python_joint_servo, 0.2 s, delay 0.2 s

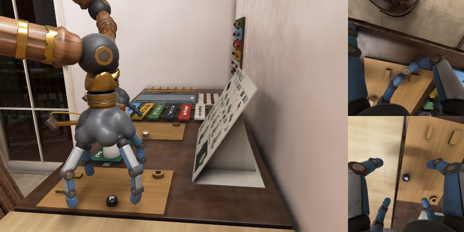R joints 55 55 -103 85 55 -76 -16, 653 -295 71, 0 0 -100, 57 82 0, 157, tips 0 -91 179, 85 0 179, 0 85 179, -85 0 179. L joints 52 63 -131 103 46 -64 43, 495 220 8, 3 6 -100, -87 49 0, 26, tips 0 23 162, 146 0 158, 0 -23 162, -146 0 158. Torso joints 562. Base. Camera 862 -802 390, -11 95 -30, 99 11 -1
right.servo_j([0.967, 0.962, -1.806, 1.492, 0.959, -1.329, -0.288])
right.gripper.move(0.157)
right.move_thumb(0.000, -0.091, 0.179)
right.move_index(0.085, 0.000, 0.179)
right.move_middle(0.000, 0.085, 0.179)
right.move_ring(-0.085, 0.000, 0.179)
left.servo_j([0.916, 1.092, -2.289, 1.789, 0.803, -1.125, 0.752])
left.gripper.move(0.026)
left.move_thumb(0.000, 0.023, 0.162)
left.move_index(0.146, 0.000, 0.158)
left.move_middle(0.000, -0.023, 0.162)
left.move_ring(-0.146, 0.000, 0.158)
torso.move(0.562)
base.move(0.000, 0.000, 0.000)

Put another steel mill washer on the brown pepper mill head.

right.servo_j([0.965, 0.959, -1.807, 1.486, 0.958, -1.325, -0.290])
right.gripper.move(0.126)
right.move_thumb(0.000, -0.077, 0.179)
right.move_index(0.065, 0.000, 0.179)
right.move_middle(0.000, 0.066, 0.179)
right.move_ring(-0.066, 0.000, 0.179)
left.servo_j([0.912, 1.092, -2.291, 1.784, 0.804, -1.120, 0.753])
left.gripper.move(0.028)
left.move_thumb(0.000, 0.023, 0.163)
left.move_middle(0.000, -0.023, 0.163)
